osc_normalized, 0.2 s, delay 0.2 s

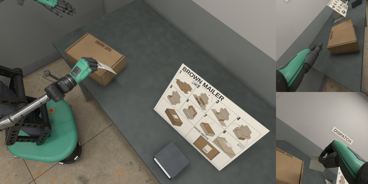R 499 -151 1043, 71 34 -62, 56 25 79, 0, tips 15 44 123, 16 54 124, 6 45 63, -10 43 56, -22 41 51. L 400 294 984, 15 -8 -99, -88 45 -17, 30, tips 59 -102 75, 26 -143 98, 5 -152 103, -17 -142 101, -39 -119 89. Base. Camera 457 -738 1794, 20 44 -87, 93 -38 2

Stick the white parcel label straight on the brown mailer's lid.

[0.016, 0.184, 0.113, 0.135, -0.004, 0.100, 1.00, 0.000, 0.000, 0.000, 0.000, 0.000, 0.000, 0.000, 0.000, 0.000, 0.000, 0.000, 0.000, 0.000, 0.000, 0.000, 0.019, -0.109, -0.060, -0.020, -0.014, -0.080, 0.37, 0.006, 0.000, -0.005, 0.000, 0.000, 0.000, 0.000, 0.000, 0.000, 0.000, 0.000, 0.000, 0.000, 0.000, 0.000, 0.000, 0.000, 0.000]
